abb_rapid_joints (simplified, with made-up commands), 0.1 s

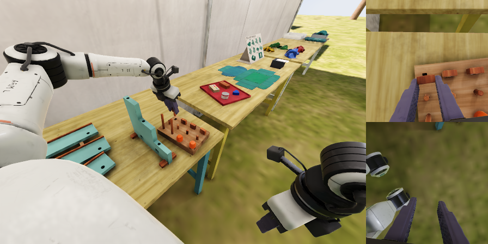R joints 97 32 -99 123 -88 83 39, 339 -91 108, 0 -1 -100, 79 -62 0, 41. L joints 109 61 -120 87 -88 59 24, 580 410 116, 35 0 -94, -2 -100 0, 31. Torso joints 352. Base. Head 34 41. Camera 140 48 529, 62 43 -66, 57 -82 0
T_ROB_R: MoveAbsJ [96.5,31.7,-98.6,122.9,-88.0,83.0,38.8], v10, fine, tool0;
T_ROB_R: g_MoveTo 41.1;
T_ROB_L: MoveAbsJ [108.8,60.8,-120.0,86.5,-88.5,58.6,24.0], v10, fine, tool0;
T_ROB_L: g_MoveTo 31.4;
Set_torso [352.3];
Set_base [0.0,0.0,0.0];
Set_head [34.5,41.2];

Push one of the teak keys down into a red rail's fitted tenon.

T_ROB_L: MoveAbsJ [114.6,64.6,-119.2,91.0,-84.9,63.9,15.3], v300, fine, tool0;
T_ROB_L: g_MoveTo 0.5;
Set_base [-0.3,-0.1,0.0];
Set_head [34.3,41.3];
